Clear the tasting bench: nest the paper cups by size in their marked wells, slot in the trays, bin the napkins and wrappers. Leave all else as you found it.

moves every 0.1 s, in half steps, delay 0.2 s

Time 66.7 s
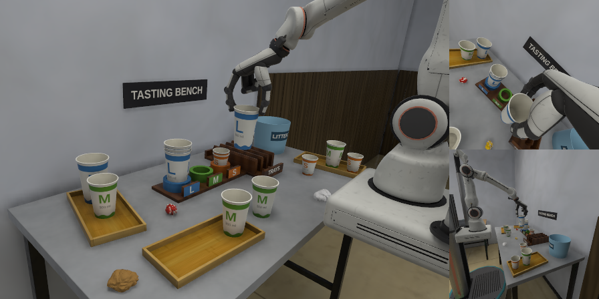C519 R518548499501600500410501544080t521515677i534617678m510616678r486558586l469557578e620448424

R396466476500488504500
R396464478500488504500
R398466477499488502500
R396470476499488502500
R398484477498490504500
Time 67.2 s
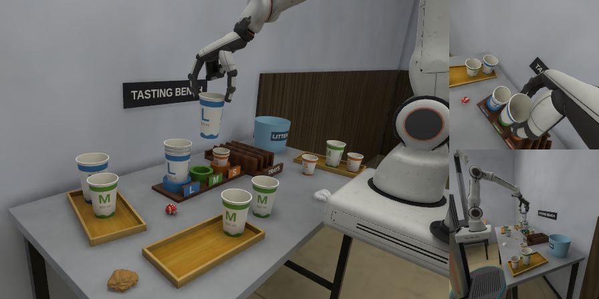C519 R490539493502600500406501534079t521515677i534616678m509616678r486558586l469557578e606450433

R408500479500490504500
R440520487500492504500
R478530496
R499522502
hold
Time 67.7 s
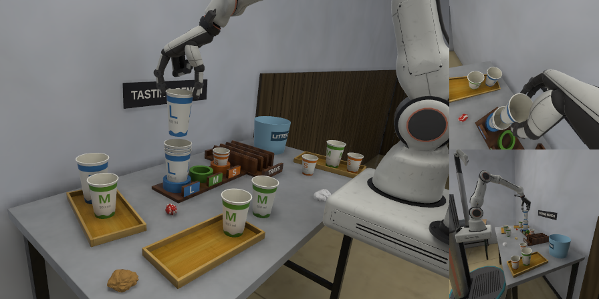C519 R470541488501600500404501527079t521516677i534616678m509615678r486558586l469557578e592454438

hold
Rt501504500i499498500m500498499
hold
hold
R504498500
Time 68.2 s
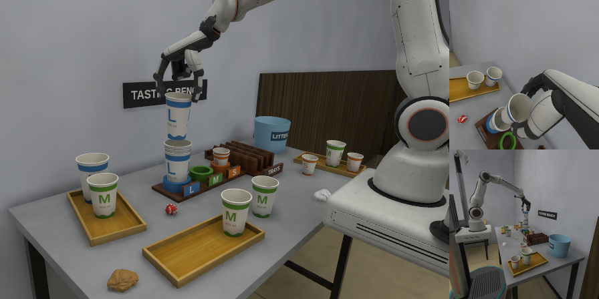C519 R470542488500600500404500527078t522516677i533615678m509615678r486558586l469557578e593453438

R506498501
hold
hold
hold
R502514501495498496500
R501534503490498493500
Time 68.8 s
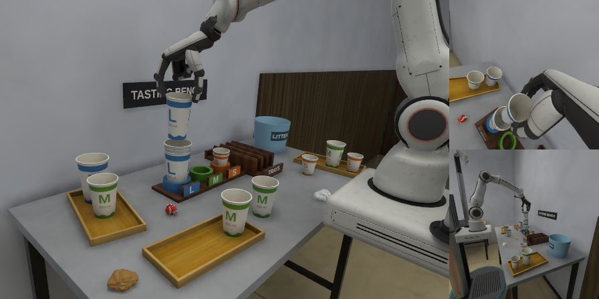C519 R470542488500600500404500527077t522516677i533615679m509615678r486558586l469557578e593453438

R500560504488500492500
R501574503492502494500
R502586501t499504500i501498500m500498500
R503586499
R504572500499500502500
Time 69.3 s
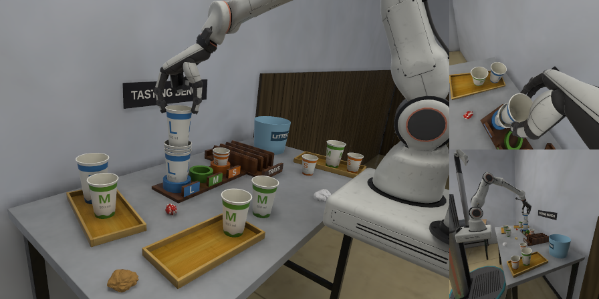C519 R470556489506600493404508527077t522516677i533615679m509615678r486558586l469557578e585457443

R504556500
R504538500t500503500
R503524499
R503510499t501502500r500500501l501499501
hold
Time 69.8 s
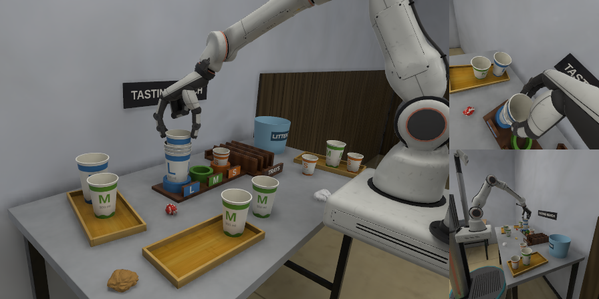C519 R470573489506599492404508526076t521517677i534615679m510615678r486558586l469557578e581460446

Rr500500502l501499502
R502498501t500501500i499499500
Rm500499500l500500501
R502500501t500501500i500499500r500500499l500500499
R504502500t500499500i501501500m500501500
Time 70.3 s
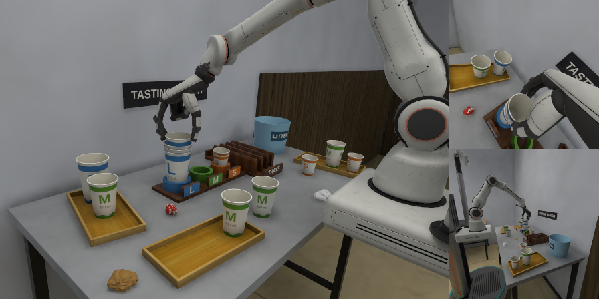C519 R470574489506600492404507526077t522516677i533615679m509614678r486558589l470556580e580460446

R504500500i501502500m500502500
R503492499t500498500i500503500m500503500
R502478501t500497500i500503500m500503500
R504462495500496500500t500494500i500506500m500506500r500500501l500500501
R523452475502488501500t500490500i500511500m500511500r500500503l500500502
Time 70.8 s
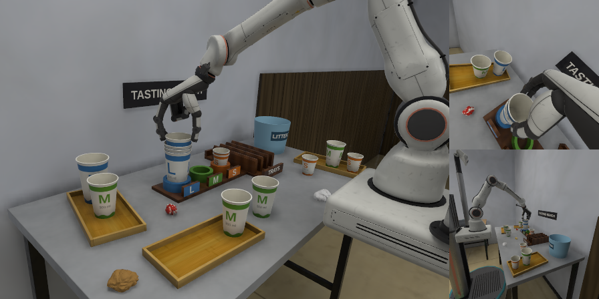C519 R470572489505600492404507527082t522514677i534618679m510617678r486557588l470556579e581460446

R543454450504480502500t500486500i500514500m500515500l500500502
R557474429502474501500t500487500i500513500m499513500r500500503l501500502
R565496418502472501500r500500503l501500502
R567514417501472503500t500498500l500500502
R567520417499472502500m500501500r500500502l500500502
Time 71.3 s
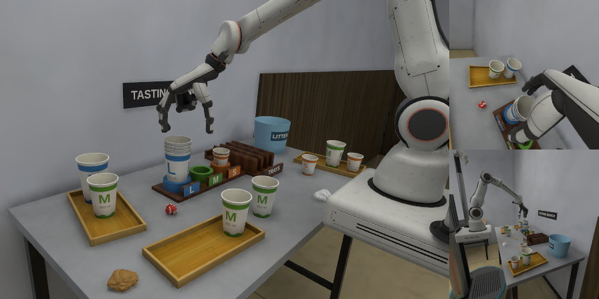C519 R481565475505600496400505508118t521496677i534636679m509635678r486557592l470556582e594453438

R568522415500472500500l500499502
R567522417500472500500
R567522417497472501500
R568524415497472501500l501500500
R567524417499472502500
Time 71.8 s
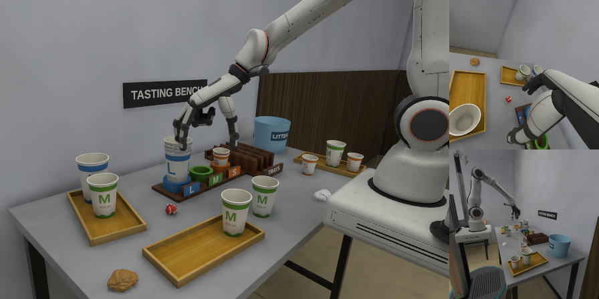C519 R499570452502600499402502482118t521497677i534636679m509636678r486557594l469555585e608449429

R567528418499472502500
R564540424497474501500
R554550435497476501500
R534548461498482499500
R516540485498488499500
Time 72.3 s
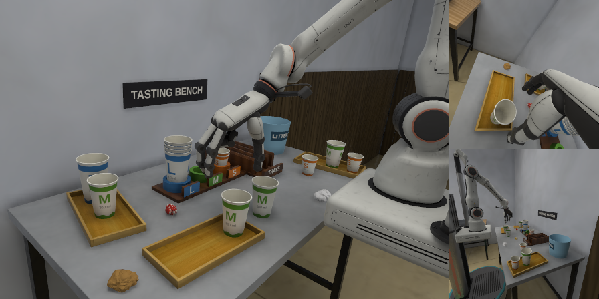C519 R515580432500600501409500459118t521497677i534637679m509636678r486557594l470555585e618448425

R503524497
R502508501
hold
hold
R504516502t500501500m500497500
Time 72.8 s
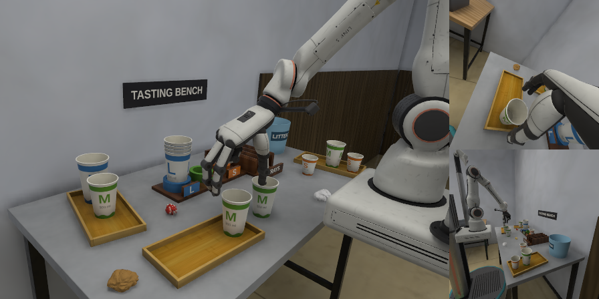C519 R517585430500600500411500454118t521497677i534637679m509636678r486557594l470555585e614448427

R504532502t500507500i500494500m500492500
R504536502t500510500i500491500m500488500
R502528501t500510499i500491499m500488500
R502516501t500509499i500491499m500488500
Rt500510500i500490500m500488500
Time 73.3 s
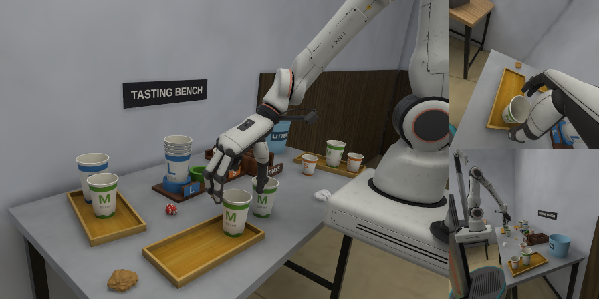C519 R517592430500600500411500454097t522507677i534627678m509624678r486557594l470555585e607449429

Rt500511500i500487500m500490500
Rt500510500i500489500m500495500
Rt499500500i500501500m500499500l500500499
R502496501t499500500m500498499r499500497l500501497
R502482501t500503500i499500500m500495499r500500496l500500496
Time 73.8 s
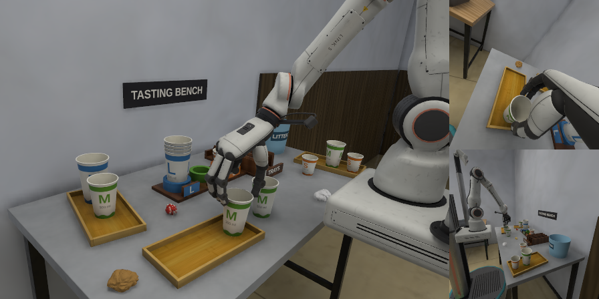C519 R517593430500600500411500454075t521517677i534613678m509613678r486557594l470555585e607449429

R502464501500502500500t501505500r500500496l501500496
R498436510500512500500r500501496l500501497
R494418523498520499500i500499500l500501498
R485422551500524500500t500504500m500497500r499501498
R475438577500524500500l501500499
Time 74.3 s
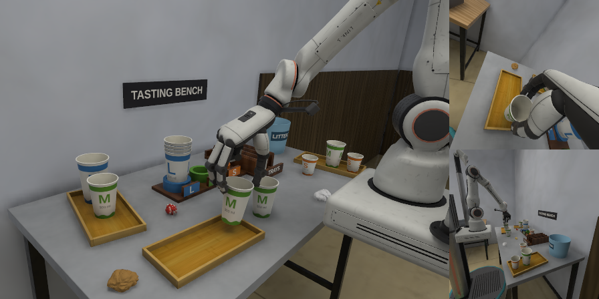C519 R517581432500600500408500461073t522518677i533613678m509611678r486558588l469557579e618448425

R469458591501524498500i500499500m500496500r500501499
R468476598501526498500
R466484601501526498500
R467488604501526498500
R466488601502526501500
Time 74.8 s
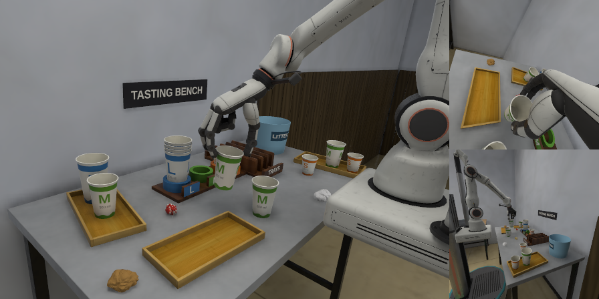C519 R509570455500600499401500484071t522519677i533613678m509610678r486559587l470557578e616448426

R466488601504526502500
R468490602504526500500t499505499i500499499
R468490602502526501500
R468488602502526501500
R467492599504526502500
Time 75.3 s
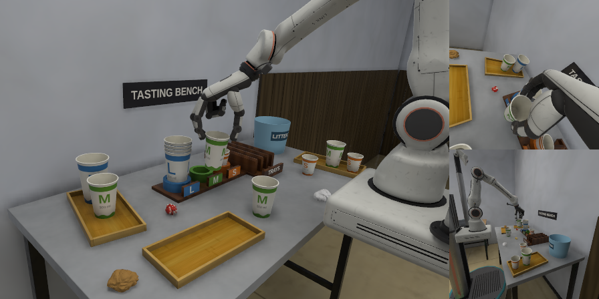C519 R499567483500600498400501508069t522520676i533612677m509610678r486559586l470557578e605450435

R466502601504526502500
R469516596504526502500
R477542578504526500500
R485564551504522502500
R493562525504516502500t500502500i500500501m500496499
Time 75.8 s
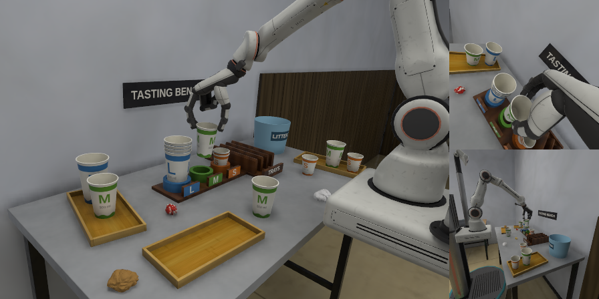C519 R491570508501600498405501531069t521520676i533612677m509610678r486559586l470557578e593455446

R498544508504510502500
R503522499
Rt500504500i500499500m500496499
hold
R501500498
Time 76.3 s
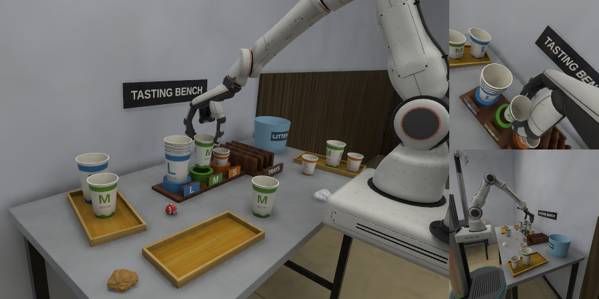C519 R490580511500600499408500539069t521520676i533612678m509609678r486559586l470557578e588458450

hold
hold
hold
R501498498
hold
hold
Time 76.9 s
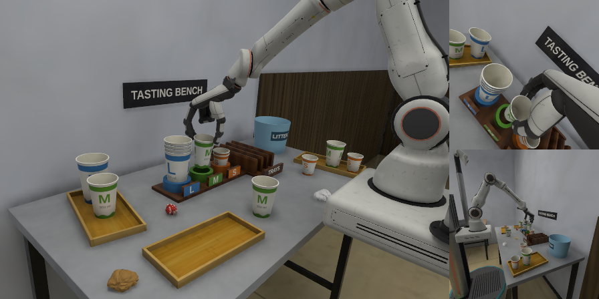C519 R489580511500600500408500539068t521521676i533611678m509608678r486559586l470557578e588458450

hold
R498506499494500495500
R496516500489500490500
R497532503489500490500
R499540502492500494500
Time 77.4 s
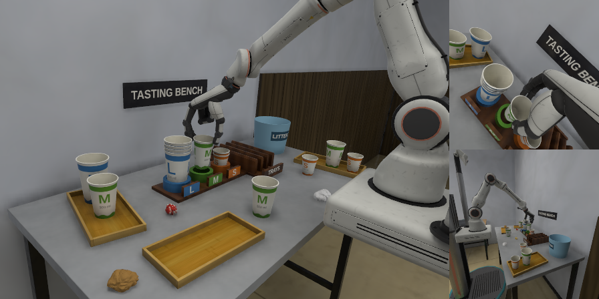C519 R489582511504600496408505539067t521521676i533611678m509608678r486559586l470557578e586459452

R500536500
R503524499
R503512499
hold
hold
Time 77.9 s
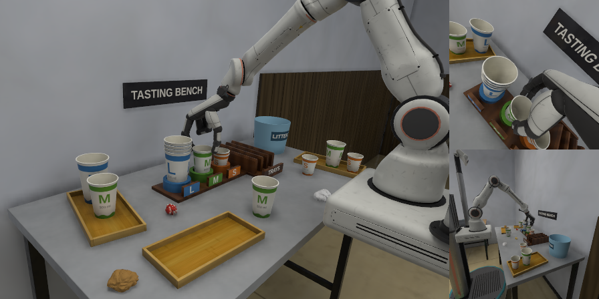C519 R488591511507599492408509539067t521521676i533611678m509608678r486559586l470557578e581463456

hold
R503498499
hold
R503500499t500502500m500498500
R503502499t500499500m500500501
Ri500501500m500501500
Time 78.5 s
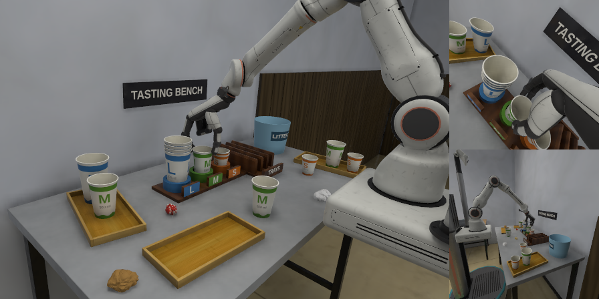C519 R488591511506599492408509539067t521521676i533611678m509608678r486559586l470557578e581463456

R500496500t500498500i500502500m500502499
R500484500t500498500i500503500m500503499
R503468499t500497500i500504500m500503500
R518454508500504500500t500492500i500508500m500510500r500499503l500499502
R543444526500510500500t500487500i500513500m500515500r500498504
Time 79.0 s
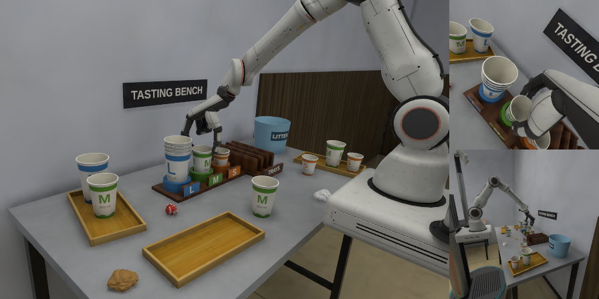C519 R488588511506599492408509539073t521518676i533614678m509612678r486559586l470557578e582462455

R567450542501512503500t500484500i500516500m500518500r500498504l500500504
R586468553502514501500t500485500i500515500m500516500r500500503l500500502
R595490557500514500500t500491500r500500503l500500503
R597500562500514500500
R596502560503514499500l501500502
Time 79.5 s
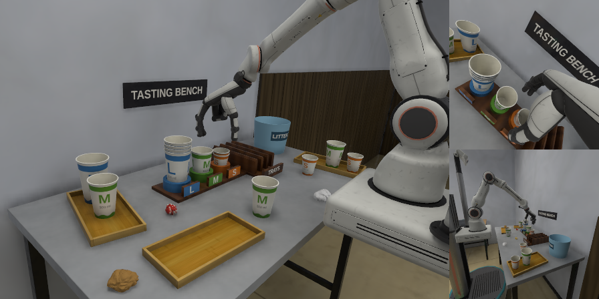C519 R506579522504600493413507549117t521497677i533636678m509635678r486557592l469556582e594457452

R596502560503514499500
R595504557503514499500
R594504559503514499500
R595504557503514499500
R596502555501514498500
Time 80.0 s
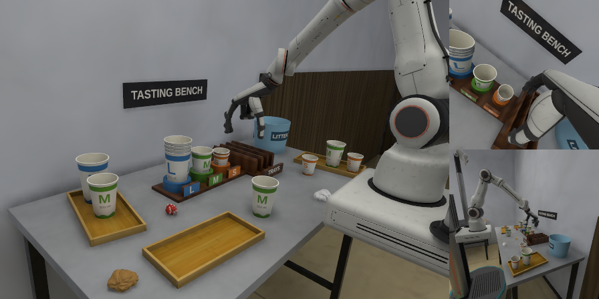C519 R531579539501600494420505560119t521496677i533637678m509636678r486557593l470556584e602455454

R600502551501516498500
R601502544503514497500
R603502539503514497500
R603504535503514499500
R607504530503514499500
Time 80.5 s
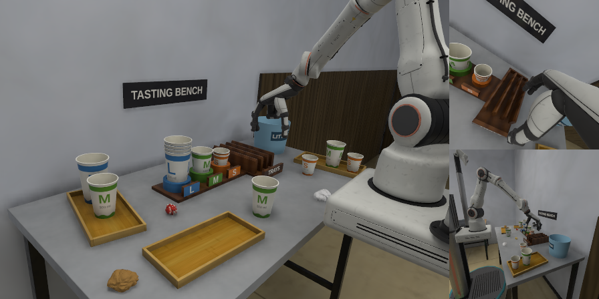C519 R557580552501600495429504570119t521496677i533637678m509636678r486557593l470556584e609455456

R607504525503514497500
R607502521503514497500
R607504517503514499500
R609504517501516498500
R608504519502516496500
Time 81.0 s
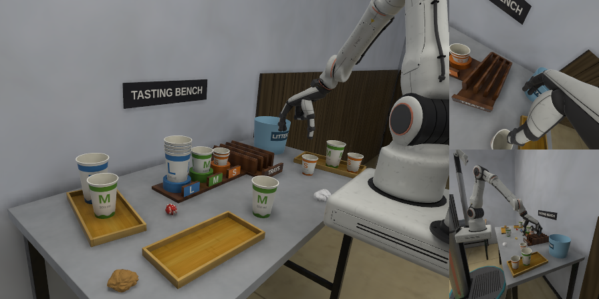C519 R589581560499600498440501580119t521496677i533637678m509636678r486557593l470556584e617454457

R606502518502514496500
R606504518503514499500
R606506518503514499500
R604506518501514498500
R584508515502510496500
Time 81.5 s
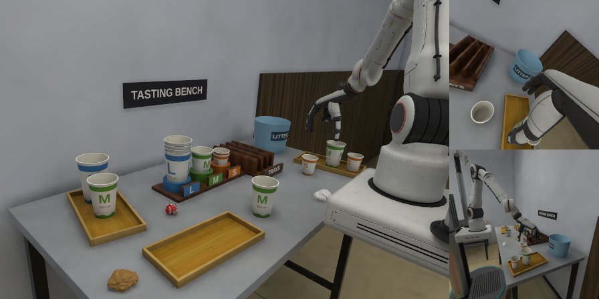C519 R618583566498600499452500588119t521496677i533637678m509636678r486557593l470556584e625456459

R556514508502508496500
R527512504
R509506500
hold
hold
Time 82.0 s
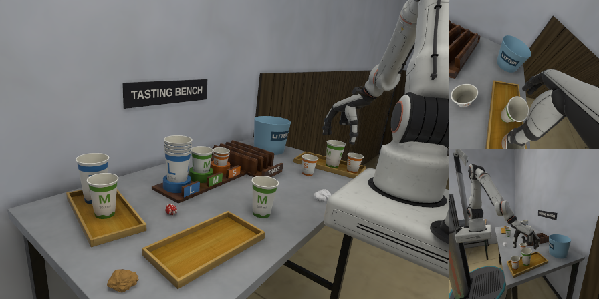C519 R629585568499600500456500590119t521496677i533637678m509636678r486557593l470556584e629457463

R498498499
hold
hold
R496498498
hold
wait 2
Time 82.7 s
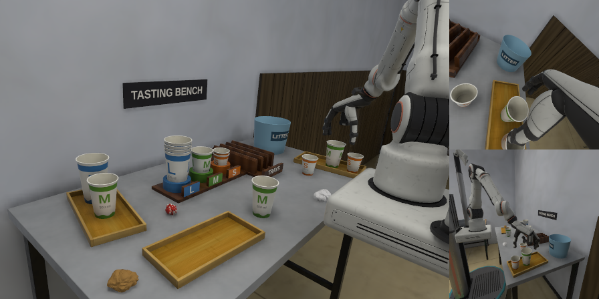C519 R629585568500600500456500590119t521496677i533637678m509636678r486557593l470556584e629457462

R498514504t500506500i500495500m500494500
R497530505t500511500i500490500m500488500
R498536504t500512500i500489500m500488500
R500528500t500511500i500489500m500488500
R501516498t500511500i500489500m500488500
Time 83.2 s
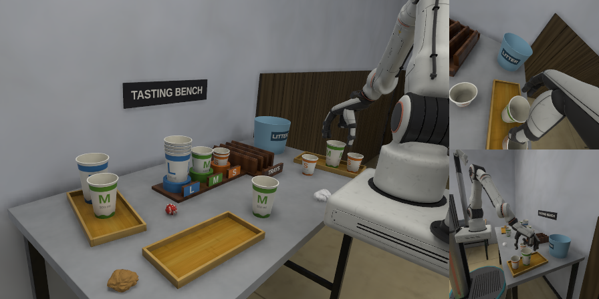C519 R629591569500600500456500590098t521507677i533627678m509625678r486557593l470556584e629459466

R499504497t500510500i501489500m500488500
Rt500509500i501490500m500495500
Rt500498500i500495500m501500500
Rt500500499i499500500m500499500
R501494498t500503500m500498500r500501497l500500498
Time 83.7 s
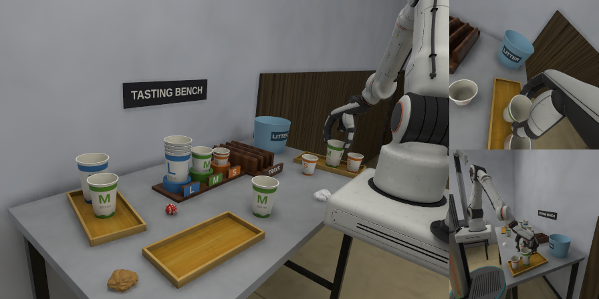C519 R629593569500600500456500590075t521517677i534612678m509614678r486557593l470556584e630460467

R500482500t500505500i500499500m500497500r500500496l500500496
R496464498500498500500i500498500r500500496
R487436494500494500500i500497500m500497500r500501497l501501497
R476418489500490500500t500504500i500497500m500497500r499501497l500501498
R453420478500488500500r499501498l500501498
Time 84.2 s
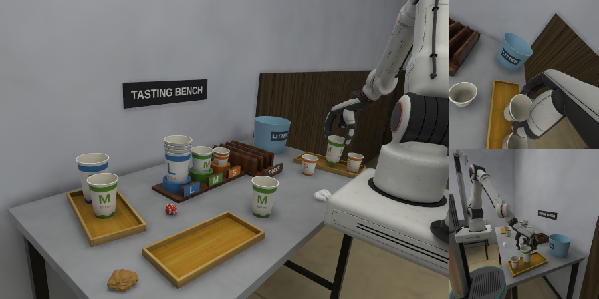C519 R628585569500600500454500589072t521518677i533612678m509612678r486557589l470556580e629458463

R428438469498486499500
R412460461497486501500r500501499
R406474461499486502500
R402486459499486502500
R402488459499486502500
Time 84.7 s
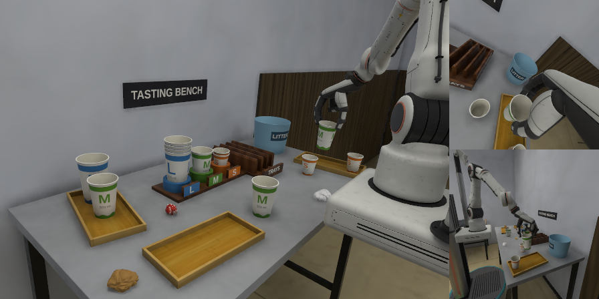C519 R609571561500600501444500583071t521518677i534611678m509611678r486558586l469557578e622452450

R401488456499486502500
R403488457499486502500t501505499i500498499m500497499
R404490460499486502500
R402490459499486502500
R403490457499488502500
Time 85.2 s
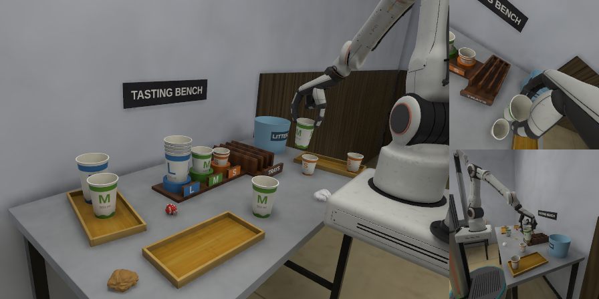C519 R582568550501600501434500575069t522519676i534610678m509610678r486558586l469557578e617450441

R402488459499488502500
R404488460499486502500
R404488460498486504500
R402488459498486504500
R404488460499486502500
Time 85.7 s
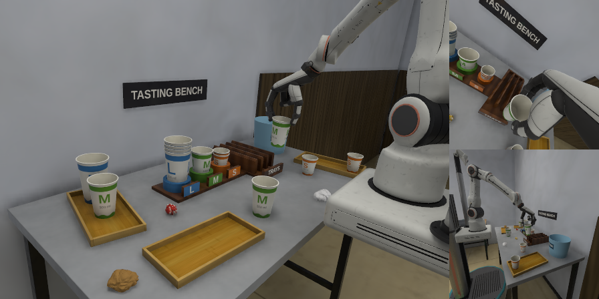C519 R556565539501600500425501566069t522520676i534610678m509610678r486558586l469557578e615449437

R404488460499486502500
R405488458499486502500
R404488460500486504500
R402488459500486504500
R402488459499488502500
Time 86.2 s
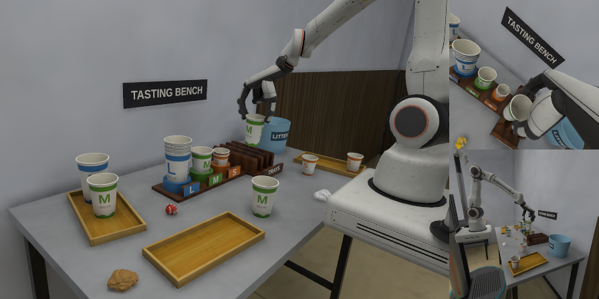C519 R530562528501600500417501556068t522520676i534610677m509610678r486558586l469557578e610450438

R405490458499488502500
R404488460498486504500
R406488461500486504500
R408492462501486503500
R412496461499488502500
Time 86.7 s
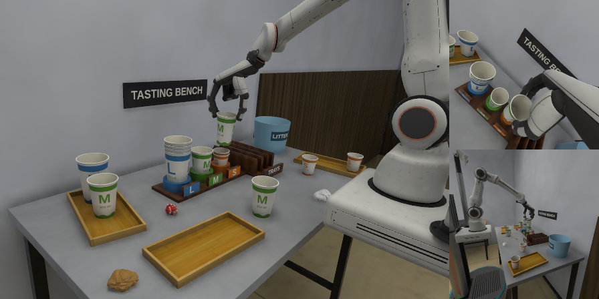C519 R503560517501600500411501545068t522520676i534610677m509610678r486558586l469557578e602452442

R437504473498492504500
R465510486
R489508495
Rt499503501i500498501m500497500
hold
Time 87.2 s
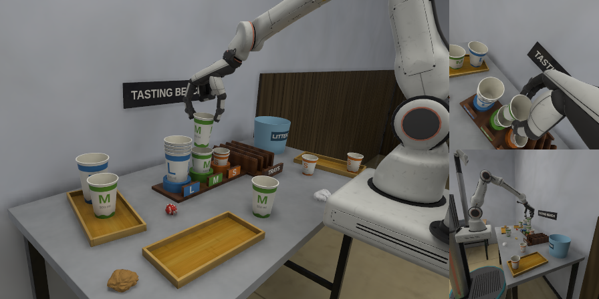C519 R488561510501600500408501539068t522521676i534610678m509610678r486558586l469557578e594454444

hold
hold
hold
R504498500t500502500r500500501l501499501
Rm500499500r500500502
R504496500l501499502
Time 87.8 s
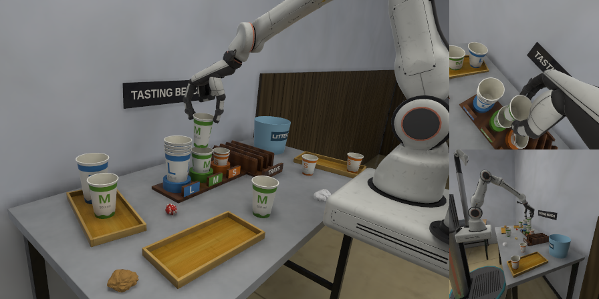C519 R488561510500600500408500539067t521520677i534609679m509609678r486558586l469557578e595454444

Rr500500502
Rt500501500r500499502l500500502
Rr500499502
R502508501497500497500r500500502l500500502
R500526504493500492500
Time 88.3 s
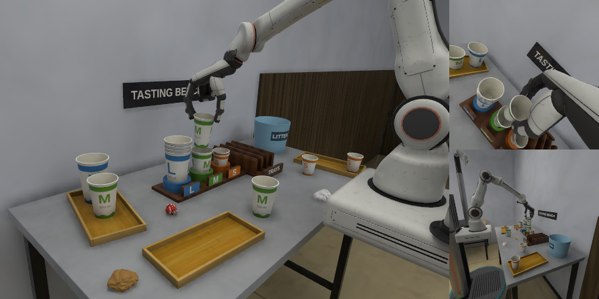C519 R489561511500600500408500539068t521520677i534609679m509609678r486557590l469556581e595454444

R497550505489500490500
R498574504489498490500r500500501
R499582502492500494500
R502578501
R503560499502500501500
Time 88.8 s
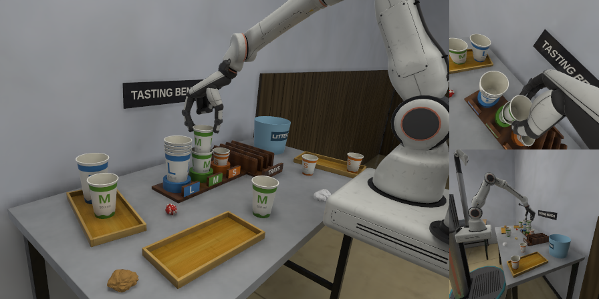C519 R488576511508599491408511538068t521520677i534609679m509609678r486558592l469556583e586459452

R503540499
R503522499
R503508499
hold
Rt501502499
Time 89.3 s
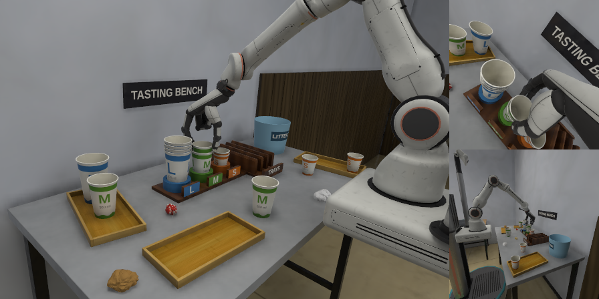C519 R488586511508599492408510538068t521520677i534609679m509609678r486558592l469556583e582462455

hold
R503500499t500501500
R503502499t499500501i500499500m500499500
Rt499499501i500501500m500501500
R503498499t500499500i500502500m500502500
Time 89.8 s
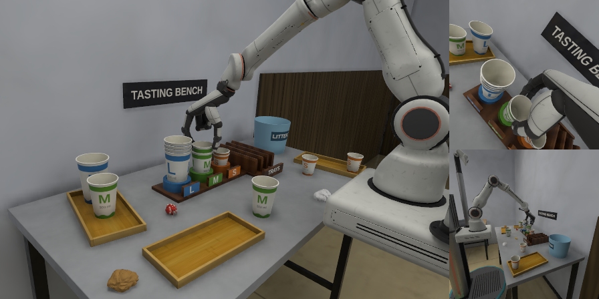C519 R488587511508599492408510539068t521519677i534609679m509608678r486558592l469556583e582462455

R503488499t500498500i500504500m500503500
R503472499t500497500i500504500m500504500
R517456506500502500500t500492500i500510500m500510500r500500501l500500501
R546448515502508501500t500488499i500514499m500514500
R576458522501512503500t500488499i500514499m500514500r500500501
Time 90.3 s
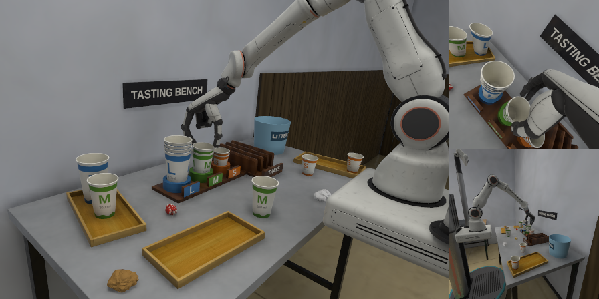C519 R490582512508599492408510539079t521514677i534615679m509615678r486558592l469556583e585460453

R595480529501512503500t500494500i500508500r500500501l501499501
R601502529502512501500
R605514531503512499500
R605518531501510498500
R603518530500510500500
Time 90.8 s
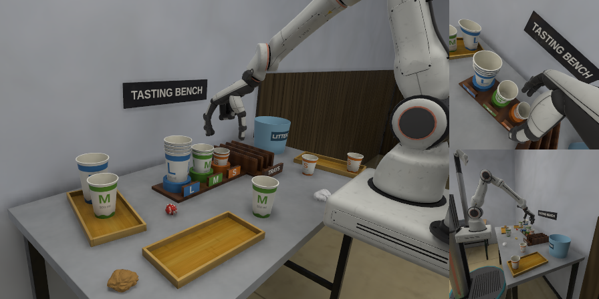C519 R513578519504600494413507549104t521504677i534629678m509629678r486557593l470555585e599454448

R604518528502512501500
R606518529503512499500
R605518531503512499500
R603518530503512499500
R604520528503512499500
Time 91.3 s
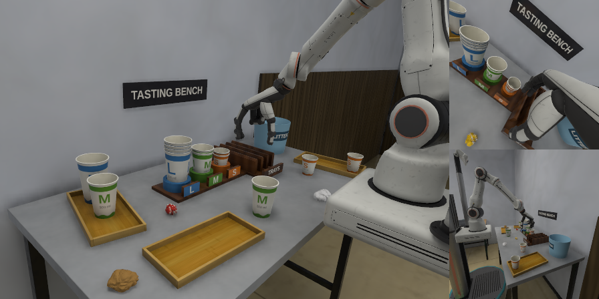C519 R543583529501600495420504559103t521504677i534629678m509629678r486557593l470555585e608452446

R603520530503512499500
R603518530503512497500
R603518530503512497500
R602518527503512499500
R603520530503512499500
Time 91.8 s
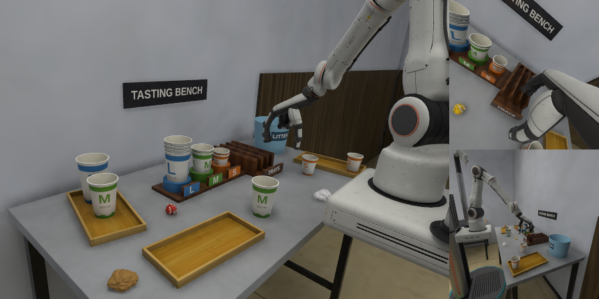C519 R567587536500600497426502567103t521504677i534629678m509629678r486557593l470555585e614451447

R601520529503512499500
R597522528503512497500
R578522523502510496500
R551522515501506498500
R525518507
